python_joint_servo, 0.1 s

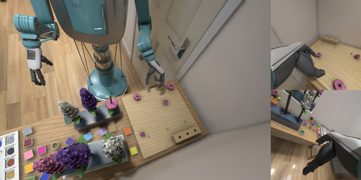R joints 13 3 -16 131 -5 -104 15, 416 -162 171, 0 0 -100, 100 0 0, 96, tips 15 -12 123, 21 106 124, 4 106 125. L joints -17 13 9 132 -17 -75 94, 379 391 116, 59 -11 -80, -15 -99 2, 37, tips 15 -11 125, 15 -83 125, 6 -43 74. Torso joints 407. Base. Camera 751 249 761, -45 6 -89, -7 99 10
right.servo_j([0.233, 0.056, -0.278, 2.279, -0.079, -1.809, 0.254])
right.gripper.move(0.096)
right.move_thumb(0.015, -0.012, 0.123)
right.move_index(0.021, 0.106, 0.124)
right.move_middle(0.004, 0.106, 0.125)
left.servo_j([-0.293, 0.229, 0.156, 2.304, -0.293, -1.312, 1.647])
left.gripper.move(0.037)
left.move_thumb(0.015, -0.011, 0.125)
left.move_index(0.015, -0.083, 0.125)
left.move_middle(0.006, -0.043, 0.074)
torso.move(0.407)
base.move(0.000, 0.000, 0.000)

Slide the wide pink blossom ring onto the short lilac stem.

right.servo_j([0.234, 0.055, -0.279, 2.280, -0.080, -1.809, 0.254])
left.servo_j([-0.328, 0.227, 0.191, 2.280, -0.372, -1.357, 1.775])
left.gripper.move(0.038)
left.move_thumb(0.015, -0.010, 0.125)
